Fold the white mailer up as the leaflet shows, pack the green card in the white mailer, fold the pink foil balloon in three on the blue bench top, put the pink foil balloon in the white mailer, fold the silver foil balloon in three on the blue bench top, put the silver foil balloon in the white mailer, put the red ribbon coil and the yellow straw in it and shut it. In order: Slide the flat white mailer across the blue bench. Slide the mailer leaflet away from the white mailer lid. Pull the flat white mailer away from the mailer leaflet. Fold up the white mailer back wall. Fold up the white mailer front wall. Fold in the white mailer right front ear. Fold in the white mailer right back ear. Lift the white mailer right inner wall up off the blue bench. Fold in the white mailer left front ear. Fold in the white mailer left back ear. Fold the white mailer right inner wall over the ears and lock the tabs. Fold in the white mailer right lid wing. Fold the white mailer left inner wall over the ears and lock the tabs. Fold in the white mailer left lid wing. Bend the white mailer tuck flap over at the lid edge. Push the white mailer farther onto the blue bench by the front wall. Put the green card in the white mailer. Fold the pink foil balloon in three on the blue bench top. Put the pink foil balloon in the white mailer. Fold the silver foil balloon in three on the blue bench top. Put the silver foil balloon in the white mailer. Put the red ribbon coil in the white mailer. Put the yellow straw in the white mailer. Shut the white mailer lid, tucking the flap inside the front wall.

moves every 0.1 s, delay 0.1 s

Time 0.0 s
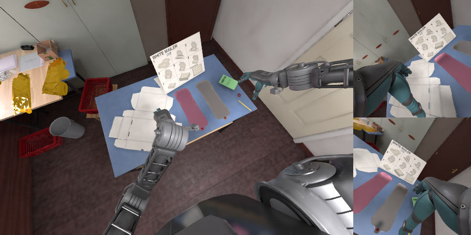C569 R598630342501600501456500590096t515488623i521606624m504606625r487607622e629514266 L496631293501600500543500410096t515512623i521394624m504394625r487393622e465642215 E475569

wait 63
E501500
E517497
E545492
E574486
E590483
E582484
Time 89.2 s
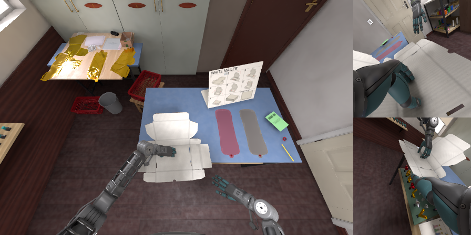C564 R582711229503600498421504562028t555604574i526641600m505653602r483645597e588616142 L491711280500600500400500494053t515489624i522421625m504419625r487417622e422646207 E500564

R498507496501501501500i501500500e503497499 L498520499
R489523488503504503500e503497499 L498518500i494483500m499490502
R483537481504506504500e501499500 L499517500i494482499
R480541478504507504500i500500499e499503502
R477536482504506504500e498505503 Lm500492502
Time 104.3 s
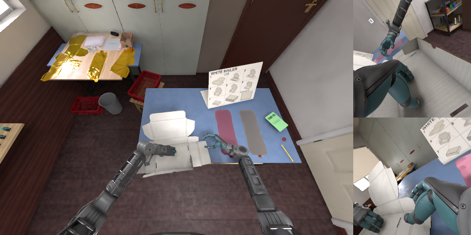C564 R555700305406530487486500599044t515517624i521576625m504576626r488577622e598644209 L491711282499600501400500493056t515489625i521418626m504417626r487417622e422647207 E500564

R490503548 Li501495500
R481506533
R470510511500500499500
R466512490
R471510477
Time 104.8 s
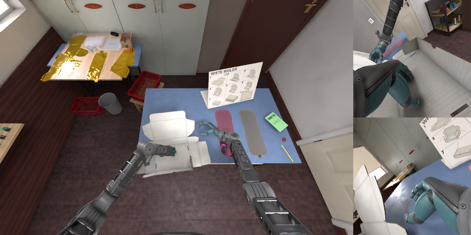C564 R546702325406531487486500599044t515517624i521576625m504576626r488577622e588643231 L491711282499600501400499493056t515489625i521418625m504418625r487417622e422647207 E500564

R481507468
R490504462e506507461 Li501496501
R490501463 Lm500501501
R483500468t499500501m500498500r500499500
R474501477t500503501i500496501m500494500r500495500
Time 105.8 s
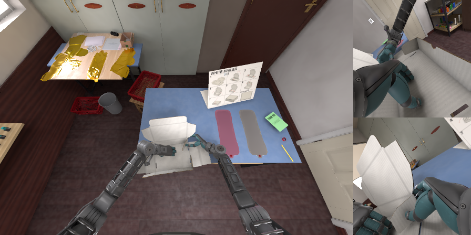C564 R524705304406531487486500599031t514524624i521572625m504569626r488570622e584648209 L491711282499600501400499493056t515489625i521418625m504418625r487417622e422647207 E500564

R494501499m500494500r500495500e504499504 Lm500499501
R495500499m500494500r500495500e504499504
R494500499t500506499i500496499m500498499r500495500e501499503
R493501499t501517496i499490498m501497498e498501502
R493501499t502525493i499485497m501496497e497501502
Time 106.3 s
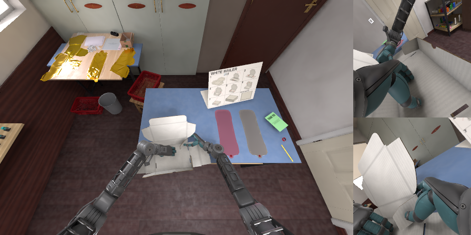C564 R520705305406531487486500599029t515522624i521572625m503561626r488563622e585648211 L491711282499600501400499493056t515489625i521418625m504418625r487417622e422647207 E500564

R494501499t503522493i499487497m501494497 Li500495501
R496501499t501514496i500487497m500491497r500498500 Li500495500m500499500
Ri500488496m500494498r500497500
Rt500510497i500488496
Rt500513495i500487495m500494498r500497500 Lm501499501
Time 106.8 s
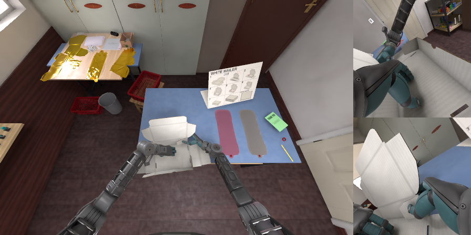C564 R518705306406531487487500599003t516540621i521560624m504556623r488559622e583648212 L491711282499600501400499493056t515489625i521418625m504418625r487417622e422647207 E500564

Rt500514495i500487496r500497500
Rm500493498 Li500495501
Ri499486496r500498500
Rt500515494i499485494m501492497r500498500 L496515492498500508500i500494502
L497514492498500512500
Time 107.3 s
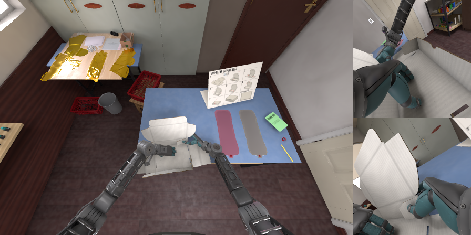C564 R518705306406531487487500599002t516540621i521559624m504555624r488555622e584648212 L491711282499600501400499493056t515489625i521418625m504418625r487417622e422647207 E500564

L498512492498500514500
L498512492498500515500
R498501495500501500500 L497513493499500513500m500499501
R500501493500504500500t499517494i500486495m500491497r500499500
R502502491500506500500 Li501492500
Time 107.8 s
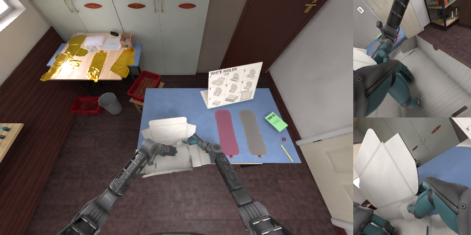C564 R518705306406531488487500599002t516540622i521558624m504555624r488554622e583648211 L492710282486599500401486492055t515489625i520419626m505418626r487417622e424647210 E500564

R504502491500507500500e502500485 Lm500499500
R505502491500507500500m501490494r500495498e504499485 L494515493i501492500
R506503491499506500500e504499486
R506503492499505500500e503500489 Lm499500500
Lm499501500
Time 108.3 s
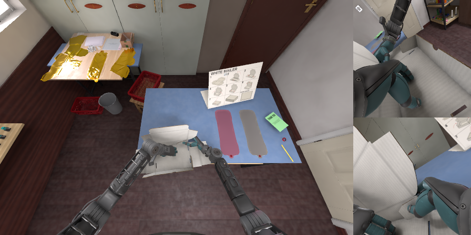C564 R519705304405531499498499600002t515539623i522557624m504556626r487555623e584648204 L491710282485599500401485492057t515489625i521418625m505416626r487417622e425647210 E500564

Rt501517493i498489495m501488493 Li501493500
Li502494500m499502500
hold
L496513493
R506503495r501492496 L496512493
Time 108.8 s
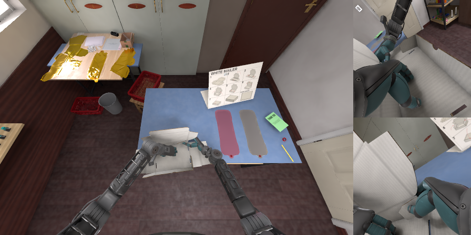C564 R519704303405531500500499600002t514539623i520556624m505556625r487556623e584648203 L491710282485599500401485492057t515489625i521417625m504417625r487417622e425647210 E500564

L496511493
L496510493m501501501
L496508494i501496502
L497507494
Rm500487493r502493497 Li501498501
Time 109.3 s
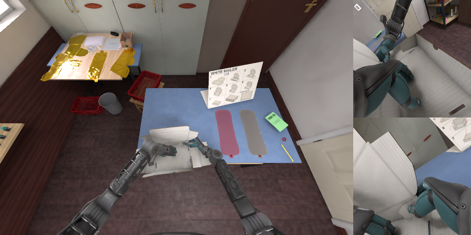C564 R520704303405531500500499600002t514539623i520556624m505555625r487555622e585648202 L491709281484599500402484492057t515489625i522415626m504418626r487417622e424647210 E500564

Li500499500m500499499
L497508495i500499500
Li501500500
Rt500516494m500487492 Li501501500
hold
L497506496i500502500
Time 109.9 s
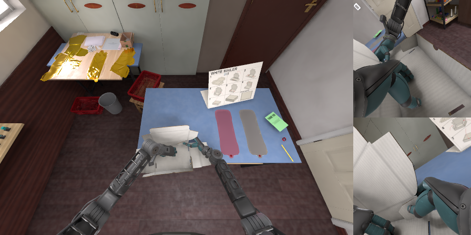C564 R520704303405531500500499600002t515539623i520556624m505555625r488554622e585648202 L491709281483599500402483492058t515489625i521414626m504418625r487417622e424647210 E500564

L497505496i500503500
L497504496
R502503498 L497503497i500504500
L497502498
Li500504500
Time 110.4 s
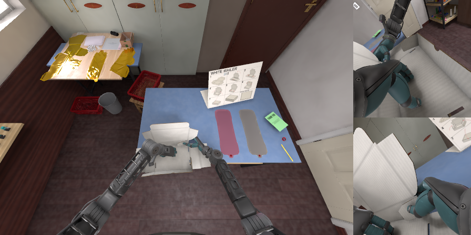C564 R520704303405531500500499600002t515538623i520556624m504554624r488552621e585648202 L491709281482598499402482492057t515489625i521415625m504417625r487417622e424647210 E500564

L498501499i500504500
Li500504500
Rt498517493r500498499
hold
hold
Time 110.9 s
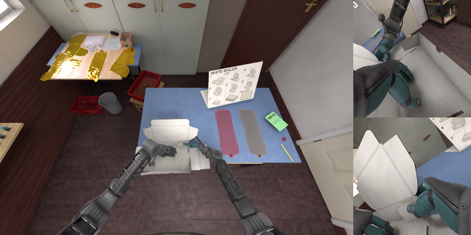C564 R520705303405531500500500600002t516538623i520557624m504553624r488550620e585648202 L490709280481598499402481493055t515489625i521419625m504417625r487417622e424647210 E500564

hold
Rm501489493r500501500 Li499500501
L500501499
Rt497518492i501487495m501488492r500499500 Li499499500
R504501502t497520491r500499500 L502501501i500498500
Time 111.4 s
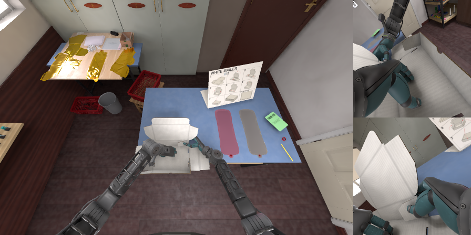C564 R521705303405531500500500600002t516538623i520557624m504553624r488550620e585648202 L490709280481598499402481493055t515489625i521420626m504417625r487417622e424647210 E500564

R507501504 L506501504i500497500
R509501506 L509501506i501497500
R509500506 L509502506
R506500504 L501506503500502497500i501496500
L491511500500504493500i500496500
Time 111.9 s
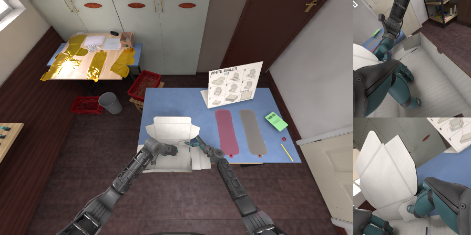C564 R524705305405531501501500600001t517538623i522557624m504552623r488550620e586648204 L493709282481598499402481493055t515489625i521420626m504417625r487417622e427647212 E500564

L484516497500505492500i500495500
Rt497517493i499489495m501490494 L482521496500505493500
R501500499t498508498i499495499m501496498 L485521496500503497500
R502500498t500499500i500501500m500501500r500501500 L488519495i500504501
Rt500497500i500503500m500503500r500503500 Li500507501m499504501
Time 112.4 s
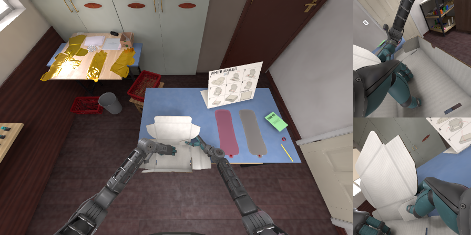C564 R524705305405531501501500600002t517537623i522557624m503552623r488550620e586648204 L490711283499600501400499500061t515489625i521411625m504414624r487417622e422646211 E500564

R502500497t499496500i501505500m500505500r500505500 Li500509501m499505501
R502500496t499493500i500507500m500510501r500509500 Li500510501m499506501
R502500496t498494500i500507500r500512501 Li500512501m499507502
R510499497t498481500i500519500m500514501r500516501 Li500513501
R520498498t498481500i499514500m500514501 Li500513501m500507502
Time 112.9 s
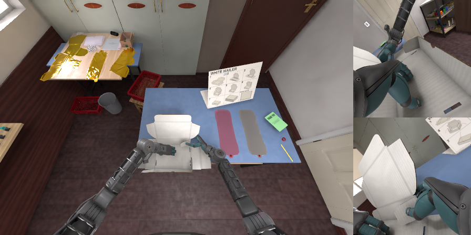C564 R526705304405531501501500600018t516530624i522565625m504562624r488559620e586648203 L490711283500600501400500500061t515489625i521411625m504415625r487417622e421646211 E500564

R527497498t499487500i499508500m500512501r500511501 Li500514500
R528497498t500498501i499499501r499509501 Li500514500m500507501
R529496495t500503501i500497501 Li500515500
R531494492i500498500e520493493 L489518495499500507500i500515499
R536490485t500502500 Li500516499
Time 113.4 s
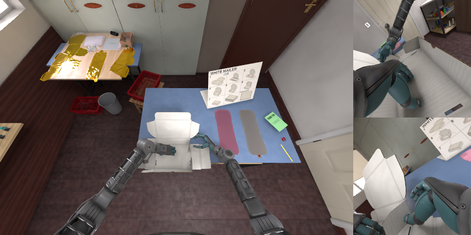C564 R540703304405531501501500600046t515515624i521577626m504576625r487576622e593646202 L491711283500600501400500500059t515490625i521414626m504417625r487417622e421646210 E500564

R540486480501500500500t500498500i500503500m500503500r500503500 Li500517499
R534488478503500498500t500496500i500505500m500505500r500505500 Lt500498499m499506501
R525491481507500495500i500505500 Lt500497499i500516499
R515495485511499492500 Li500516499
R509499487513499490500 Lt500500501i500516499m499504501
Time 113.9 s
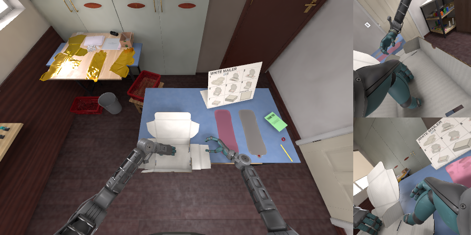C564 R559697295406535503501494600052t515514625i521580625m504580625r487581622e603641192 L491711283500600501400500500056t515488624i521416625m504419625r487417622e421646211 E500564

R505501488514500489500 Lt500501501
R505501488515500488500 Li500516499
R505500489515499488500 Li500516499m499503501
R505501489515499489500 Lt500502500
R505501488515499489500 Lm500503501
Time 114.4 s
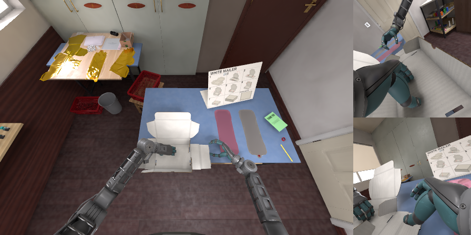C564 R564697290416552513495468595053t515513625i521581625m504581625r487582622e600640183 L491711283500600501400500500054t515487625i521418625m504419625r487417622e421646211 E500564

R505501487515500489500e492498486 Lm500502501
R505501488515500489500e492498487 Lt500502500
R505501488514499489500e489499488
R505501488514499488500e488500489 Lm500501501
R505502488515499488500e488500489
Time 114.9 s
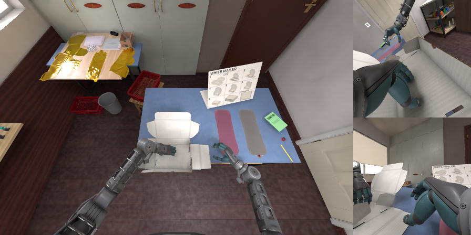C564 R569698285427563529485445582053t515513625i521581625m504581625r487582622e594640176 L491711283500600501400500500055t515489625i521417625m504419625r487417622e421646211 E500564

R505502488515500489500e488500491
R505502488515500489500
R505502487515499489500 Li501516498
R505502487514499488500e499497492 Lm500501500
R505502488514500488500e501496492
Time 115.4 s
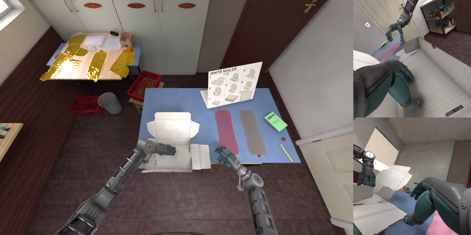C564 R573698280441566546471429564053t515513625i521581625m504581625r487582622e588640171 L491711283500600501400500500056t515489625i521417625m504419625r487417622e421646211 E500564

R505502488514500489500e500496494 Lm499501501
R502502492510499493500e500498497
Re502499499 Li499509500
R498501498 Li499508500
R497501498500500500500 Li499507501
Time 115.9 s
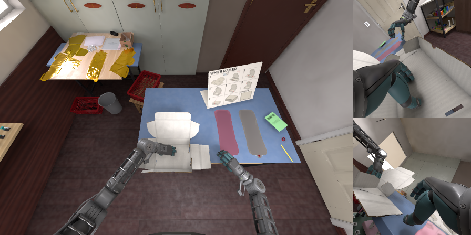C564 R577699276451564559459423549053t515513625i521581625m504581625r487582622e588638168 L491711283500600501400500500053t515489624i522423624m504418625r487417622e421646211 E500564

Li499507501
Lt500500499i499506501
Lt500499500i499506500
Li500505500m500503501
hold
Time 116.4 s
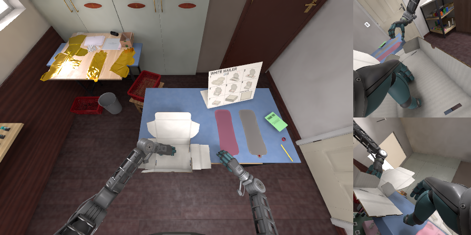C564 R576699276451564559458423549053t515513625i521581625m504581625r487582622e588638168 L490711283500600501400500500055t515489624i521421625m503416625r487417622e421646211 E500564

R498501500 Li500504500
Li499503500m500504501
Li499503501
Li499502501
Lm500505501
R499503495499498500500 Li499501501
R502510485498491498500 L491519495m501506501
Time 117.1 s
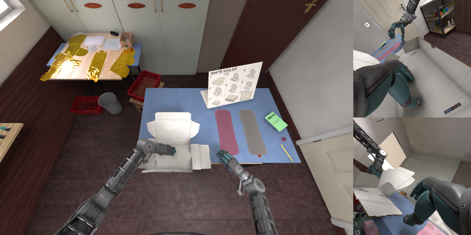C564 R576699276451564559458423549053t515513625i521581625m504581625r487582622e588638168 L490711283500600501400500500055t515489624i521420626m504416625r487417622e421646211 E500564

R505517476498485497500 L491520495i499500501
R507519473497482496500 Li499500500m501507500
R506519474497482496500 Li499499500m501507500
R506519474497482496500
R504520475497483496500 Li499498501m501508501
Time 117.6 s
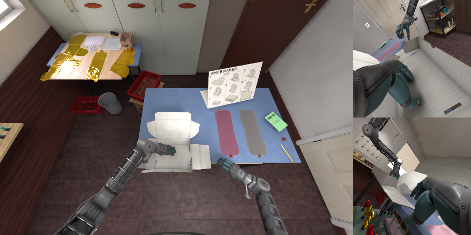C564 R579708264441570541441428538053t515513625i521581625m504581625r487582622e598637173 L490711283500600501400500500056t515489624i521421625m504416625r487417622e421646211 E500564

R502522478497485497500
R499528485498488498500e510505525 Li499497501
R493537497499493500500 Li499496500m501509500
R485538505500497502500 Li498496500
R473526506 Li498495500
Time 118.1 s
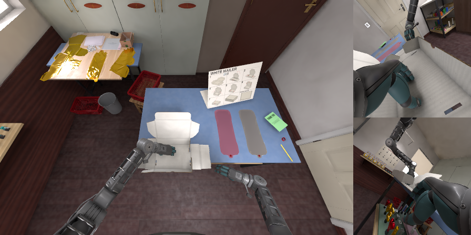C564 R579723257436573526432431527053t515513625i521581625m504581625r487582622e603639185 L490711283500600501400500500055t515489625i521421625m504416625r487417622e421646211 E500564

R470509503 Li498495501m501510500
R473492500500500501500 Li498494501
R478478501501499501500
R480468502500498501500m501501500 Li498494501m500508501
R481462505500495499500e510490478 Lm500505501
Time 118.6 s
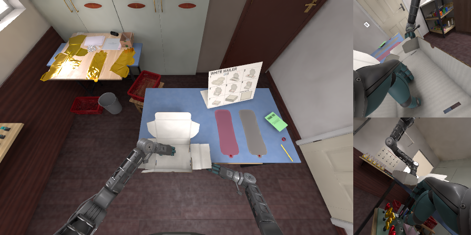C564 R565722259434571526434429525053t515513625i521581625m503580625r487582622e597642187 L490711283500600501400500500052t515487624i521419625m505421625r487417622e421646211 E500564

R478463510499491497500e514491489 Lt501502500i499495501m500504501
R472467516499488495500m500502500e513495503 Lm500503501
R467472520499486495500e511500517 Li499494501m500502501
R466475523499484496500 Li499494501m499501501
R468477524499482498500 Li499494501m499501501
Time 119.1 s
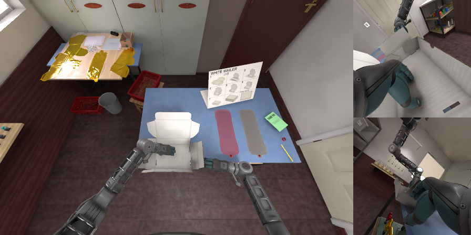C564 R551704266436576511425435512053t515513625i521581625m504581625r487582622e603639184 L490711283500600501400500500054t515489624i521418625m505421625r487417622e421646211 E500564

R474481519500485499500m500502501 Lm499500501
R486490509500492500500 Lt499500500m499499501
Li500494501
R500500498 Lm499499501
R500500499500500500500
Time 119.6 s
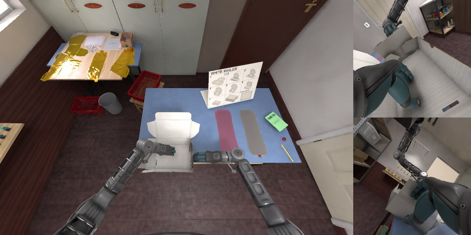C564 R542698272436577500423436499054t515513625i521581625m504582626r487582622e604641197 L489711283500600501400500501056t515489624i520417625m504420625r487417622e421646211 E500564

Li500495501m499499501
R508500496500501500500 Lm499498501
R529500490500505501500m499501500 Lt500499500i500496501
R544498485500507501500m499501499 Li500497501
R545494484500507499500 Li500498501
R535488490500504494500 Li500498501m499498501
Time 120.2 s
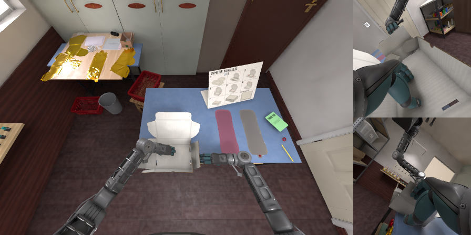C564 R552697269435576503424435503054t515513625i521581625m504582626r487582622e608638191 L489711283500600501400500500057t515489624i521416625m504419625r487417622e421646211 E500564

R521481495499501487500 Li500498501
R511476500498499483500m501499500 Li500499501
R506474501498499481500 Lt501500500
R501476502498498481500e527479503 L496515495i500500501
R488481504499497481500 L496503494i499500501m500497501e502501497
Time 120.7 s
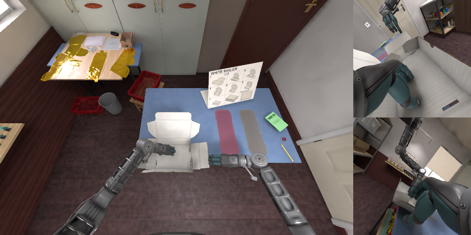C564 R564687268455589504411454506054t515512625i521581625m504582625r487582622e620628184 L489711283500600500400500500056t515489624i521416625m504418625r487417622e421646211 E500564

R474486508499497482500 L494488492t500496500i500504501m501503501r500504500e497500494
R462491510499496482500 L491469488500500504500i500505500m501505500
R454495511499496483500t500502500i500499500r500497500 L487455488500499501500t500491499i500500499m501503499r500502500
R450499511500497486500t501509499i500495500m500498500 L485455488500497500500t500499500i500499499m500502499r500501500
R448505508500499489500t500502500i500499500m500500501e468527530 L484465488499495499500t500496499i500504499m500502499r500501500
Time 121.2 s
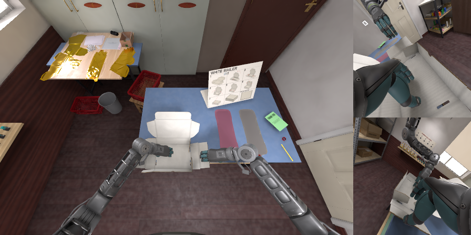C564 R550680272487599500401487500053t515513625i521581625m504581625r487581622e624627198 L485699279496600500400496499050t515484624i521419626m504421626r487420622e416644207 E500564

R447509506500500492500t501510499i500494500m500496500e461528525 L482480492497490498500t500488498i500511499m500506499
R448514506500500494500t500497500i499500500m500498500e460525522 L480492498495485498500t499500500i500501500m500500501
R452520506500500495500i499500500e461521519 L479498500495483497500t499505501i500499501m500499501
R459527505500500496500i500502500e464517514 L479500500495482497500i500497500
R467535504 L477502500495482497500
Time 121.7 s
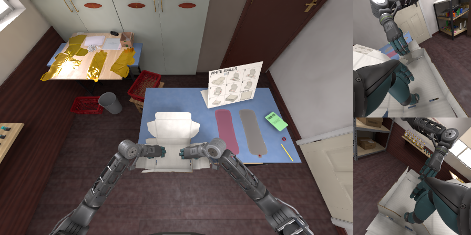C564 R524687275503600500400503499045t515517624i520577625m504578625r487579622e605641212 L476689276500600494402499479043t515480624i521422625m504423626r487421622e410642198 E500564

R478539503500500499500 L477501500496482497500e500497479
R489538502 L478501500496482497500e502497479
R497535500 L479501498495483497500
R500532500 L480502497494483496500
R499527500 L480502497495484495500
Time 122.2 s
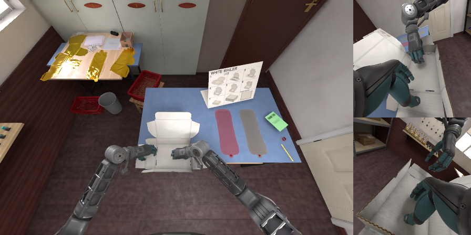C564 R513706277506600500400506499048t515515624i521578625m504578625r487579622e594645215 L464689275509599487415501448047t514484624i521422625m504422626r487421622e409639187 E500564

R499523500 L480502496495484494500
R501519500 L480503495494484493500
R504518499 L481504493494485492500
Ri499507502m499505502 L481503492494485491500
Rt499501500i498508502m499506502 L482503490494485490500
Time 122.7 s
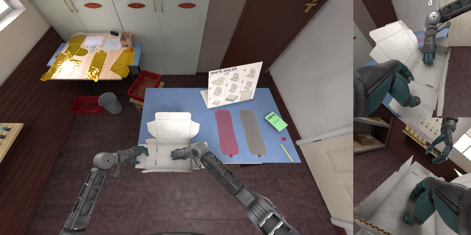C564 R512712277502600500400502499044t516514624i522573624m505575624r487579622e592646215 L454690272526595481434503425047t514484624i521422625m504422626r487421622e411637177 E500564

Ri498509503m499507503 L482503490494486490500e511498482
Ri498510503 L482504490494486490500
Rt499502501i498512503m499508503 L482504490494486490500
Ri498513502m499509503 L482504489494485490500
Ri497514502m499509503 L483503489494486490500
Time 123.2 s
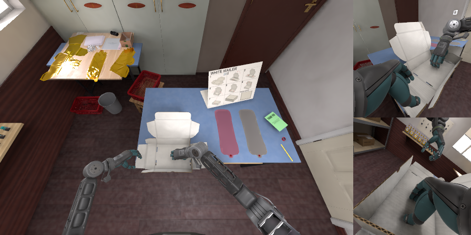C564 R512712277501600499400501499044t515515624i522573625m504575624r487579622e592646215 L445692267549585481458504410047t514484624i521422625m504422626r487421622e416635168 E500564

Ri497514501m499509502 L484504487494486489500
Ri497515501m499510502 L485505484495487489500t501497499i500501500m500501499r500502500
Rt499499500i497516501 L487506479496488488500t501492499i500503500m500503499
Ri497516501m500510502 L490507474497489486500t501498500i500501500m500501500
Ri497517501 L493508470498490485500t500501500i500501500e511492483
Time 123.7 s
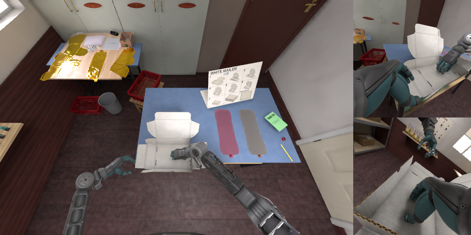C564 R512712277502600499400502498044t515517625i521575625m504577625r487579622e592646215 L439694259569571489482501402044t515482624i521423625m504423625r487422622e422633160 E500564

Rm500510502 L495509469498491484500e504489484
Rt500497499i497518500m500510502 L494509468498491484500t500502500e500489486
Ri497519500 L495507472498492486500e499490489
Rt500496500 L497504484e498494494
Rt500499500i496519500m500509503 L498501497500499498500e498498499
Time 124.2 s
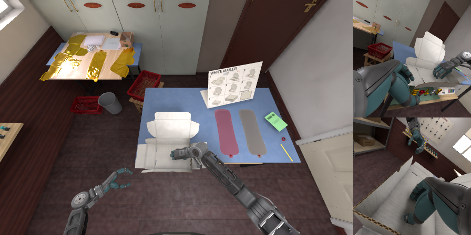C564 R512712277501600499400501498047t515516624i521576625m504579625r487579622e592646215 L437698244587549500500500400044t515482624i521424625m504423625r487423622e425628152 E500564

Ri496519500
Rt500501500i496519500 L497499500
L501502497500500498500
Rt500503500i500505500m500503501 L511508492500500491500e501504504
R502517498t500508499i501497500m500499500 L523513491500500486500e500507507
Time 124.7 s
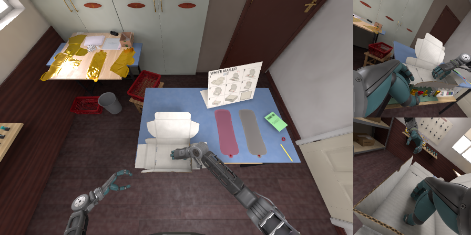C564 R512712277501600500400501498051t515514624i520582625m504579625r487579622e592646215 L438698242589546501501500400044t515483624i521424625m504423625r487423622e425628152 E500564

Rt500512499i501493500m500497500 L532515496500500489500e501507508
Rt500513499i500492500 L537514505500500494500e501507508
L536511514e504508510
Rt500506500i500496501 L529508522e505512513
Rt500502500i500497501m499501501 L519504530e503513517
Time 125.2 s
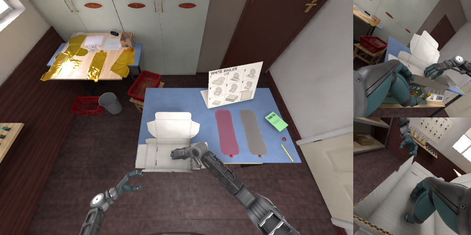C564 R511712277502600500400502499042t515520624i521578624m505575624r487579622e592646215 L455704243595531501501501400044t515483624i521424625m504424625r487423622e426632156 E500564

Rt500499500i500498501m499502501 L514501532
Rt500498500i500499501 L519500528
Rt500498500m500503501 L527500520t500495501i500504501m500505500r500505500e502507511
Rt499498501 L531500511e502504505
Rt499497501i499500501 L526501503i500504500m500505500r500505500e500501501
